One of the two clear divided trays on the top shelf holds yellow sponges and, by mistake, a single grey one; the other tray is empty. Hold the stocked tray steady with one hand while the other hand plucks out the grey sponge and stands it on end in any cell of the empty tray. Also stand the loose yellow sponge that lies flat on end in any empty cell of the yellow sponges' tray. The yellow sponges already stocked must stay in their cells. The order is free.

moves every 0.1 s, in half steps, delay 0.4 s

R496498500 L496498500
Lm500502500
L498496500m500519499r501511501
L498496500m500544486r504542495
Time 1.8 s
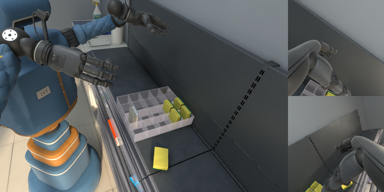C540 R479567362572548551563485424096t517487622i529606624m506607625r482607621e409596298 L528567451574538444443490418096t517513622i529394623m506393625r482393621e471581525

Li500501500m500556464r505563468
Lm500544457r504554450
Lm500521467r501527455
hold
Lm500502493r500501493
Lm500500495r500500495
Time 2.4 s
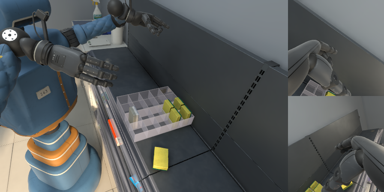C540 R479567362572548551563485424096t517487622i529606624m506607625r482607621e409596298 L528567451574538444443490418076t517513622i529395624m506445602r487447605e471581525

Rm500498500 Lr500499496
Rm500481499r501490501
Rm500456486r504458495
Ri500499500m500444464r505436468
Rm500456457r504446448
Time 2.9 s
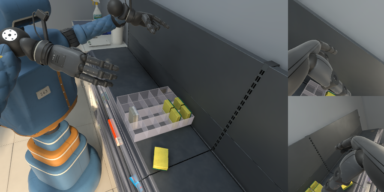C540 R479567362572548551563485424096t517487622i529606624m506607625r482607621e409596298 L528567451574538444443490418070t517513622i529395624m506457576r487461569e471581525

Rm500479467r501474452
hold
Rm500498493r500500492
Ri500499501m500500495r500500497 Li500501501
R500504502496498500500t500506502i499489502 L494502495t500494502i499511502
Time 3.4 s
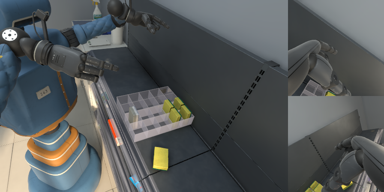C540 R479567362572548551563485424072t517487622i529605624m506546587r487541583e409596298 L528567451574538444443490418071t517513622i529395624m506456575r487460567e471581525

R504514504492496499500t500511502i498483502 L491510487502502502500t500489502i498517502
R511532507482492499500t500512502i499486501 L486524473507506507500t500488502i499514501
R517554515470488500500t500511500i499490499 L478542458509510511500t500489500i499510499
R526574520460484499500t500510499i499491499 L471558444511512513500t500490499i499509499
R530588524452480500500t500509500i499490500 L465570437511514515500t500491500i499510500
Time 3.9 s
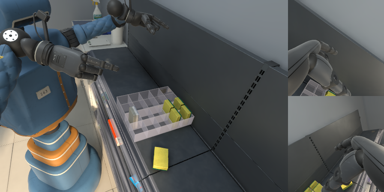C540 R479568362571549551564484425065t517489623i528599625m506544575r487540567e409596298 L527567450574538444443490418065t517511623i528401625m506456575r487460567e471581525

R532594523448478500500t500511500i499488500e496528498 L465578435511514517500t500489500i500505500e521510460
R532596523448478500500t500512500i499488500e498524500 L465582437513514517500t500490500i500505500e521508458
R532596523448478500500i499489500e504526504 L465582439513514515500t500491500i499509499m500500499r500500499e524514454
R532598525446476500500t500508500i500495500e511526509 L465584441511512515500t500502500i500502500m500500501r500500499e524522452
R532598523446476500500t500508500i500496500e513524513 L467588444511512515500t500499500r500501500e522526452
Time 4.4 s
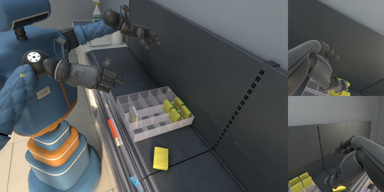C540 R486588367564565540574461445039t517507624i527580625m506544575r487540566e409603297 L521583436562552441436490424039t517493624i527419625m506456575r487460567e476582518

R532598521448478500500t500505500i500499500e515522515 L468588446511512513500t500492499i499507499m500500499r500500499e520528452
R532598521448478498500t500507498i499489497m500500499r500500499e520518518 L466588449509512513500t500497500i500499500m500500499r500500501e518532452
R532600521446478500500t500501500i500499500m500500501r500500501e524518522 L468590450509512513500m500500499e516536453
R530592518450478500500t500502500i500497500m500500501r500500501e524516524 L470584454509512513500m500500501r500500501
R525582516456482500500t501512498i499491497m500500498r500500498e522512520 L473576460509510511500
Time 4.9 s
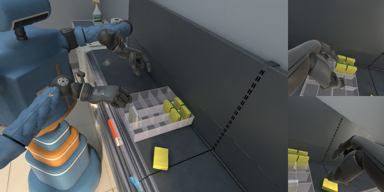C540 R496616372558580516582443488019t517520624i525568625m506544575r487540566e411609299 L512608420546566441429489431030t517487624i526424625m506456575r487460566e482587506

R519560510468486501500t500501500i500503500m500500499r500501500 L480556472507506507500
R511536509480490500500t499500501m500500501r500501500 L487536483504504506500
R504518506490496499500t499495501m500500501r500500501 L491516493
Ri500503501m500500501 L496504498
R498498500500500500500 L498498500
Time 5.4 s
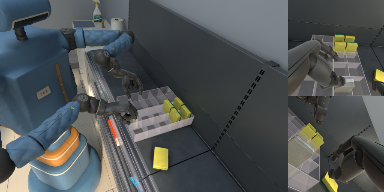C540 R504642376557581489580448530006t518529623i525559623m506544574r487540566e417613305 L503632407532576444423486437027t517484624i526423625m506456575r487460567e486595493

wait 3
L496496500
R496494500 L496494500
L496494500
hold
hold
